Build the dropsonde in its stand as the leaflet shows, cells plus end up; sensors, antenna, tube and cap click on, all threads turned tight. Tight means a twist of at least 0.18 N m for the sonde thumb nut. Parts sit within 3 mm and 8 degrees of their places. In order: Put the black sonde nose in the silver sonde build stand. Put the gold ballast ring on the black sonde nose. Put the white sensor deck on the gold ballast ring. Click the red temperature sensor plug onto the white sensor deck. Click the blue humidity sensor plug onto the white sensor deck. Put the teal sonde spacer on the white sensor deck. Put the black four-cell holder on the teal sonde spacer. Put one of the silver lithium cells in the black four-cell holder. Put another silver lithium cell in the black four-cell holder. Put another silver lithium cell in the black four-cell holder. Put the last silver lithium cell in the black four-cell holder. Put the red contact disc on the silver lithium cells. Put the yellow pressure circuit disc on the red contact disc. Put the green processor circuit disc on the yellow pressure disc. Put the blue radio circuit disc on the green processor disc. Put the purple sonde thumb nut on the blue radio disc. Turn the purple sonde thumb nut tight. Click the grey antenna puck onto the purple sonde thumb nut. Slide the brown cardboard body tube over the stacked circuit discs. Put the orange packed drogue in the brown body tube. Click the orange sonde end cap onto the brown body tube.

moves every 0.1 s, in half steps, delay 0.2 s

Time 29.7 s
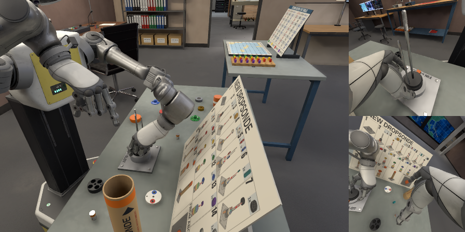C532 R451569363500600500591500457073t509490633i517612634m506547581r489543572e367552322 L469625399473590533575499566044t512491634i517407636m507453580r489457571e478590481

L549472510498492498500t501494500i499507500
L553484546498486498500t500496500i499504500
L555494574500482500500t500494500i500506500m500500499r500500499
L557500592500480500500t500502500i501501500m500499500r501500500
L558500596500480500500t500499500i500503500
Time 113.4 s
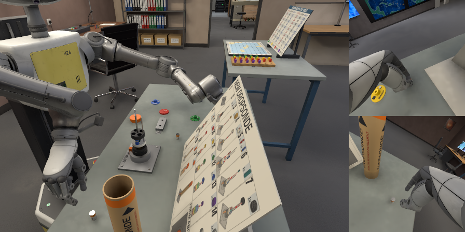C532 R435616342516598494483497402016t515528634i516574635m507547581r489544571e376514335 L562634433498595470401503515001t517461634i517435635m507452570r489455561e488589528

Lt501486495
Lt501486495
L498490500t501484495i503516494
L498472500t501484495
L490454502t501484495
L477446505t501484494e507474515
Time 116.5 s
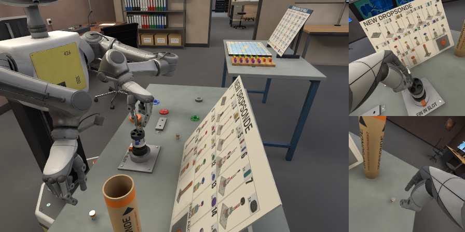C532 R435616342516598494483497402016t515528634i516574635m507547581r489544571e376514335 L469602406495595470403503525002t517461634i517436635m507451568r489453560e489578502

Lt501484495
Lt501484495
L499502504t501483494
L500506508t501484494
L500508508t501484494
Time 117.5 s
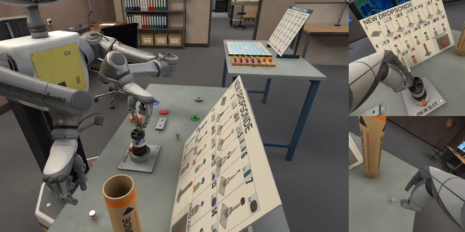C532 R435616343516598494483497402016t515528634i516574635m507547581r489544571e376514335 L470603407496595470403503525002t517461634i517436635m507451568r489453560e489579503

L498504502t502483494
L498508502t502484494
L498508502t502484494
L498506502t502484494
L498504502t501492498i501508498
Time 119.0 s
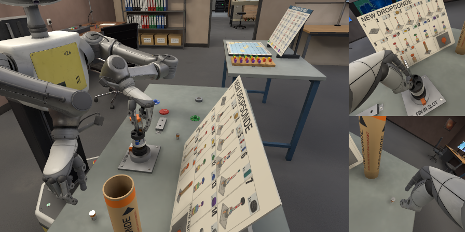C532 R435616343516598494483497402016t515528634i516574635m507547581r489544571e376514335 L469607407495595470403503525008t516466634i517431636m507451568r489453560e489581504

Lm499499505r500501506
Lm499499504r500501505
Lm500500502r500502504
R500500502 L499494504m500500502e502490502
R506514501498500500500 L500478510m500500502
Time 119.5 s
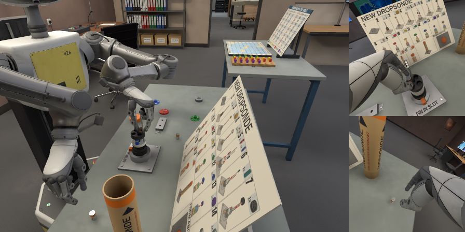C532 R435616343516598494483497402016t515528634i516574635m507547581r489544571e376514335 L469607407495595470403503525010t516467634i517431636m507451576r489455569e489581504

R512530499 L504460518r500500501
R518544498 L515448530e512458526
R518548496t501502500i500498500 L526442545m500501501e517432550
R514544497t500503500 L538444563m500501501e517438576
R510538498t501508499i501493499m500500498r500500498 L551452577m500501501e511458598
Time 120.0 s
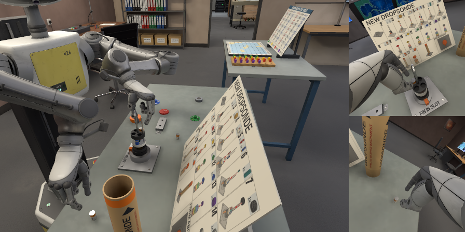C532 R438623342516599493483496402016t515528634i516574635m507547581r489544571e382517335 L471600411496595470403503525010t516467634i517431636m507452578r489457571e491575507

R506532499500500498500t501502500i500497500m499500500r500500501 L559454583m500501501e503468608
R504526501t501503500i500496500r500500501 L559454583e495470608
R502516502t500502501i499497501m500500501r500500501 L559456581m500500501
Ri500495500 L559458581
Rt501504500i501494500 L559456581
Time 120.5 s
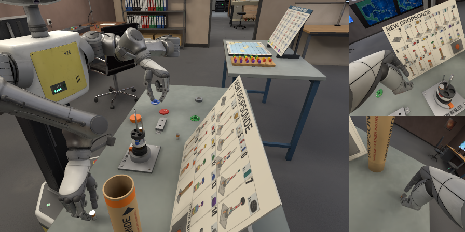C532 R441633341516598493483496402009t516533634i517569635m506547580r489544571e389524335 L485586430495595469403503525009t516467634i517431636m507453580r489456571e493563533

Rt501505500i501493500 L559454583
Rt500502499i500498499 L559456581
Rt501507498i501493497m500500499r500500499 L561454581
Rt501513496i502489495m500500496r500500497 L561454581
R498498500t501516495i502486495r500500497 L559456581
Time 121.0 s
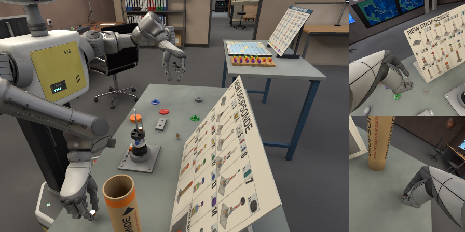C532 R441634341517598493483496402003t516535635i517564636m507547580r489544571e389524335 L501575452495595470403503525009t516467634i517431636m507453580r489456571e486555560

Rt501515495m500500497r500500497 L556458578
Rt501515495m500500497r500500497 L550460571
Rt501514495m500500497r500500497 L539468555
Rt501514495m500500497r500500497 L526480537
Rt501514495m500500497r500501497 L512488518
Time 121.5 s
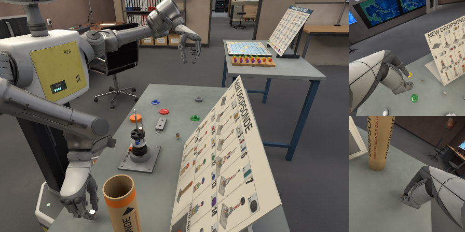C532 R441634341517598493483496402002t516537634i517563635m507547576r489544567e389524335 L517564473495595470403503525009t516467634i517431636m507453580r489456571e475547578

Rt501514496m500500497r500501497
Rt501514496m500500497r500501497
Rt501514496m500500497
Rt501514495m500500497r500501498
Rt501514495m500501498
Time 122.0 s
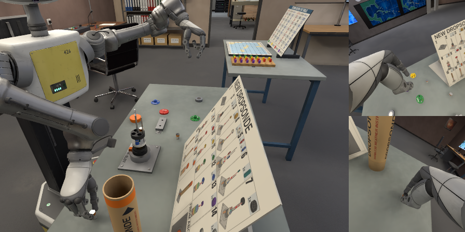C532 R441634341517598493483496402002t516537634i517563635m507548571r489545562e389524335 L521561478495595470403503525009t516467634i517431636m507453580r489456571e472545581

Rt501514495r500502499
Rt501514496m500501499 L498500498
Rt501514496
Rt501514496 L496498499
Rt501514495
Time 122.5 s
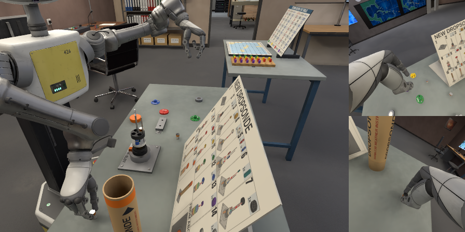C532 R441634341517598493483496402002t516537634i517563635m507549568r489547560e389524335 L521561478495595470403503525009t516467634i517431636m507453580r489456571e472546581

Rt501514495
R498486500t501516495i503484494 L498498500
R498466500t501517495
R501450506500494500500t501517495
R506444517500484500500t501517495
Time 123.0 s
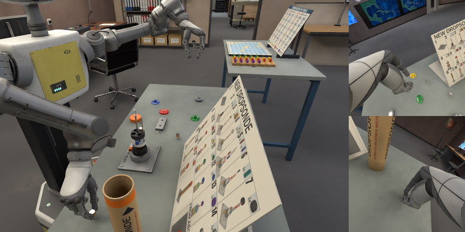C532 R441633341517598493483496402003t516537634i517563635m507549568r489547560e389524335 L521561478495595470403503525009t516467634i517431636m507453580r489456571e473546581

R515448532500468500500t501516495i502483494
R527456547500452500500t501516494
R534458560500438500500t502517494e491466514
R538456570500430500500t501517494
R538454574500426500500t501517494
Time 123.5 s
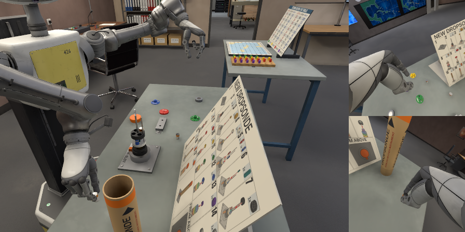C532 R445620348517598497506496400002t516537634i517563635m507549568r489547560e383515336 L521561478495595470403503525009t516467634i517431636m507453580r489456571e473546581

R539454575500424500500t501516494
R539454575502424500500t501516494
R541454575502424500500t501516495e483476508
R540454571502426498500t501517495e488474511
R538456570502428500500t501517495
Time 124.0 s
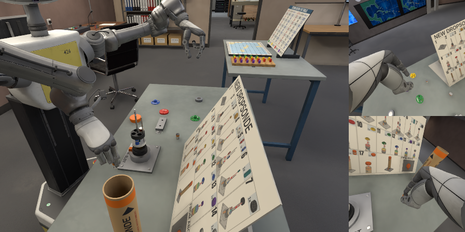C532 R456608368514599508568496427002t516537634i517563635m507549567r489547560e378507339 L521561478495595470403503525009t516467634i517431636m507453580r489456571e473546580

R535464568502440500500t501517494
R528478563503456497500t501517494
R519494561503474497500t501517494
R515506560502488500500t501517494e548498524
R510510557502496500500t501517494e551500526
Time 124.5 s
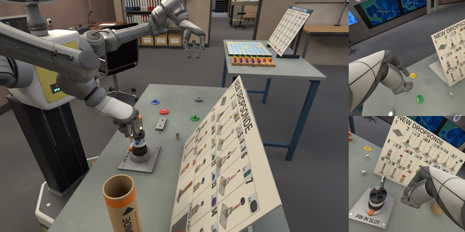C532 R465599387507599514597496477002t516537634i517563635m507549567r489547560e379501343 L521561478495595470403503525009t516467634i517431636m507453580r489456571e473546580

R507510550t501517494e543504521
R503508534502500500500t501517494
R499504515t501517494
Rt501517494
Rt501517494
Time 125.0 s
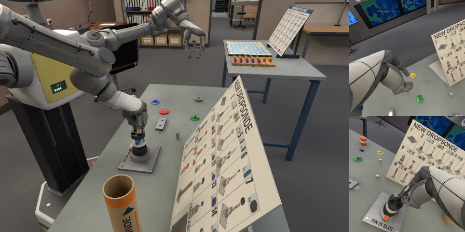C532 R469601401507599516598496483002t516537634i517563635m507549567r489547560e390501348 L521561478495595470403503525009t516467634i517431636m507453580r489456571e473546580

Rt501516494
Rt501516494
Rt501517494
Rt501517495
R498500498t501517495
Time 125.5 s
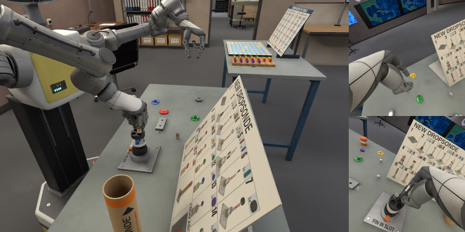C532 R469601401507598516598496483002t516537634i517563635m507549567r489547560e390501348 L521561478495595470403503525009t516467634i517431636m507453580r489456571e473546580

Rt501517495
Rt501517494
Rt501517494
Rt501517494
R496504501t501516494
R496508499t501516494
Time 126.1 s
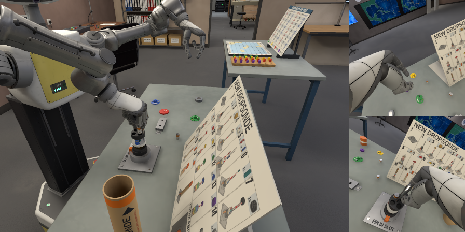C532 R469601401507598516598496482002t516537634i517563635m507549567r489547560e390501348 L521561478495595470403503525009t516467634i517431636m507453580r489456571e473546581

R498510498t501517494
R498510500t501517495
R498508500t501517495
R496506501t501517495
R496506501t501517494
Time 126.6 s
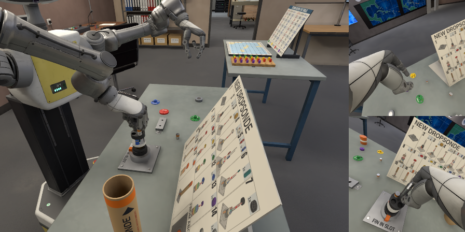C532 R469604401507598516598496483002t516537634i517563635m507549567r489547560e391503348 L521561478495595470403503525009t516467634i517431636m507453580r489456571e473546580

R498508500t500513496i502487495
R498508498t500504499i501496499
R498506498t500499500i500501500
hold
Rt500499500
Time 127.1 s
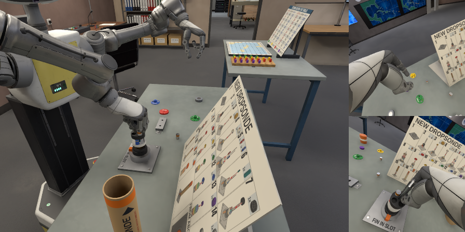C532 R469606401507598516598496482004t516536634i517563636m507549567r489547560e392504347 L521561478495595470403503525009t516467634i517431636m507453580r489456571e473546580

Ri500501500
Rt500497500i500503500
Rt499496499i499504499
Ri499503500
Rt500499500m500501503r500498504
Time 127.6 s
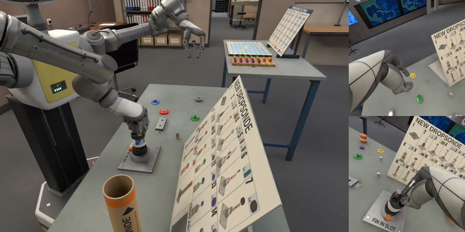C532 R469606401507598516598496482008t516533634i517566636m507549568r489547560e392505347 L521561478495595470403503525009t516467634i517431636m507453580r489456571e473546581

R496494499m500498507r500499505
R495476497m500496507r500499506
R494458493t500501500m500499507r500499506
R494440489
R493428487m499501504r500498504e456460505
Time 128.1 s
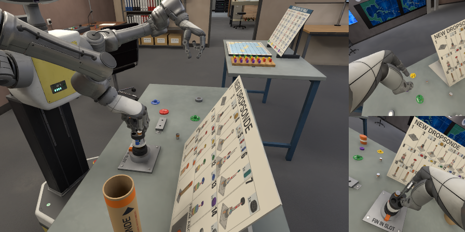C532 R468603401507598516598496483010t515532634i516569636m507546574r489545566e391503347 L521561478495595470403503525009t516467634i517431636m507453580r489456571e473546581

R493416485
R493410485m500500502
R494414489
R499422496t500499500i500502500m500500501
R512448510t499496500i500504500e498490509
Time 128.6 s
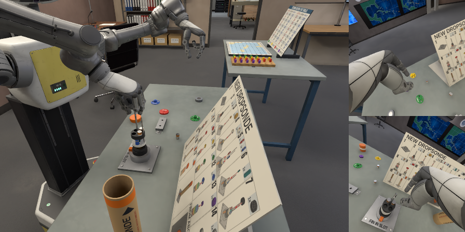C532 R467582397507598516598496482009t516532634i516569636m507547579r489543571e378494347 L521561478495595470403503525009t516467634i517431636m507453580r489456571e473546581

R529476529e534488525
R548508551e571490542
R561528566e594494555
R570540577e607500567
R575542584e611510576
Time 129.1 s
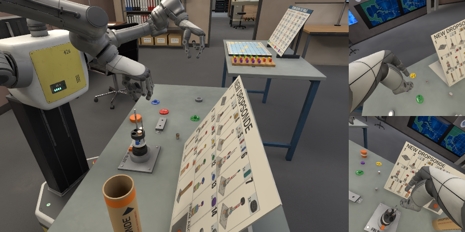C532 R475575405506599516598497483015t515528634i516573636m507547580r489543571e380490352 L521561478496595470403503525009t516467634i517431636m507453580r489456571e473546580

R575546584e607520579
R577548580e600532576
R581550572e595544571
R586554565e591558568
R588558555e585570561
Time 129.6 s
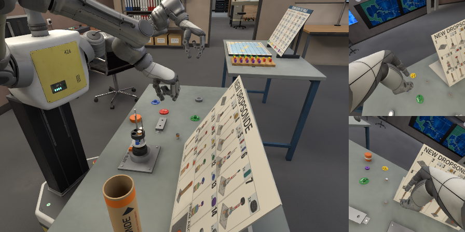C532 R496587426506599516598497483015t515528634i516573636m507547580r489543571e408494372 L521561478495595470403503525009t516467634i517431636m507453580r489456571e473546580

R587560544e577580553
R587564534e569590546
R587566524e562598542
R583564515
R577558508
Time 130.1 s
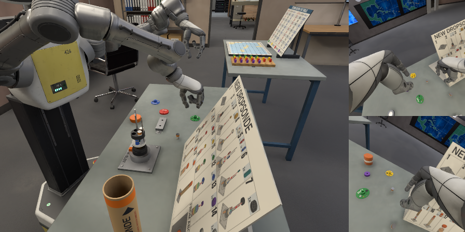C532 R521603439505599516598498483015t515528634i516573636m507547580r489543571e429512387 L521561478495595470403503525009t516467634i517431636m507453580r489456571e473546580

R558546504
R539532500
R518514498
hold
hold
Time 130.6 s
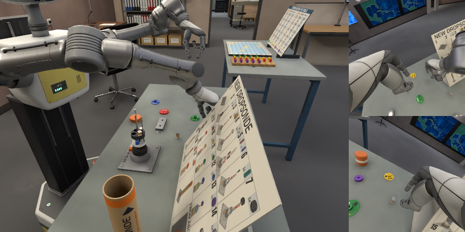C532 R537616441506599516598497483015t515528634i516573636m507547580r489543571e439534394 L521561478495595470403503525009t516467634i517431636m507453580r489456571e473546580

hold
hold
R496502501
R499514506
R501530512
R501544516
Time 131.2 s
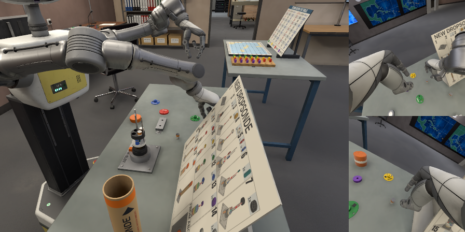C532 R538616441507598516598496483015t515528634i516573636m507547580r489543571e439535395 L521561478495595470403503525009t516467634i517431636m507453580r489456571e473546580

R502550518t500502500i500498500
R501546514
R498538511502500500500t501503500i500497500
R499532506t501505500i500495500
R499528504i500494500
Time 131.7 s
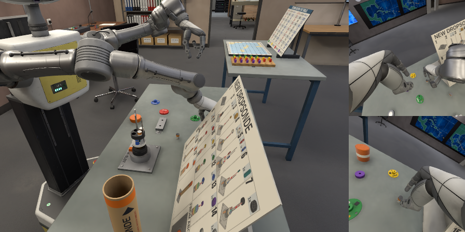C532 R539628446506598516598496483013t515529634i517571636m507547580r489543571e442544400 L521561478495595470403503525009t516467634i517431636m507453580r489456571e473546580

R498516502t501504500i501493500
Rt501504500i501493500
Rt501504500i501493500
Rt500502499i500496498
R496498499t500508497i501491496m500500498r500501498
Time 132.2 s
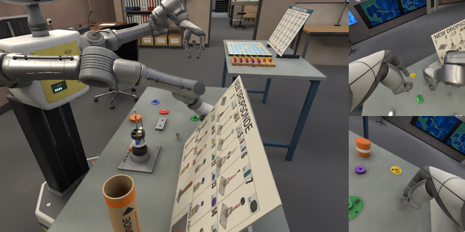C532 R539634447506598517598497482004t516535634i517564636m507547580r489543571e443549401 L521561478495595470403503525009t516467634i517431636m507453580r489456571e473546580

Rt501514495i502487494m500500496r500500497
Rt501515495i502487495r500500497
Rt501515496m500500497r500500497
Rt501514496m500500497r500500497
Rt501514496m500500497r500500497
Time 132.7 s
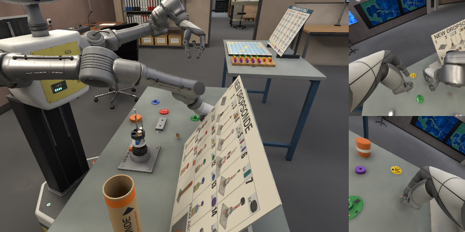C532 R539634447506598517598497482002t516536634i517562635m507547577r489543568e443549401 L521561478495595470403503525009t516467634i517431636m507453580r489456571e473546580

Rt501514496m500500497r500501497
Rt501514496m500500497r500501497
Rt501514496m500500497r500501497
R496496499t501514496m500500497
Rt501514496m500500497r500501498
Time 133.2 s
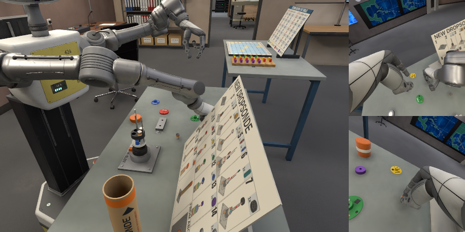C532 R539634447506598517598497482003t516536634i517562635m507547572r489544563e443549401 L521561478495595470403503525009t516467634i517431636m507453580r489456571e473546580

Rt501514496m500501497
Rt501514496r500502499
Rt501514495
R496486499t501516495i502485495
R494464499500502500500t502517494i503484494
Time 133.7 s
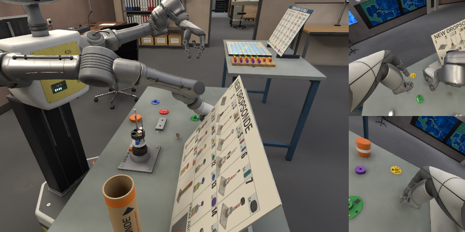C532 R539634447506598517598497482003t516536634i517562635m507548568r489546560e443549401 L521561478495595470403503525009t516467634i517431636m507453580r489456571e473546580

R485448499500506500500t501516495
R471446496500512500500t501516495
R446452497500524500500t501516495
R419462495500538502500t501516495
R396468494498550502500t501516495e477402536
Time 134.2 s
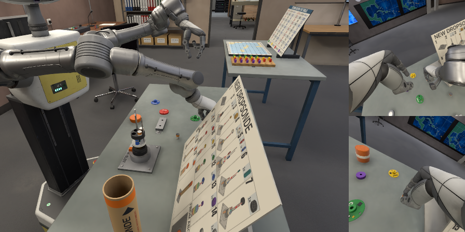C532 R536625447507598517597496478003t516536634i518562635m507549568r489547560e441539400 L521561478495595470403503525009t516467634i517431636m507453580r489456571e473546580

R380468493498558502500t501516495e476422524
R375466488498562502500t501517495e476434520
R373464482498564502500t501517495
R376466476498564502500t501517495
R378466467498564502500t501516495
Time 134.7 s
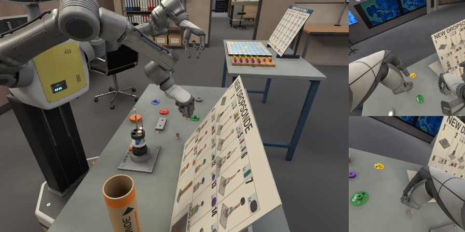C532 R510616445515598513577497436003t516536634i518562635m507549568r489547560e434512407 L521561478495595470403503525009t516467634i517431636m507453580r489456571e473546580

R382466456499564504500t501516494
R388466446499564504500t501516494
R392466435499566504500t501516494e472464484
R396466428499564504500t501516495e472466473
R403468431499560504500t501516495e471472461
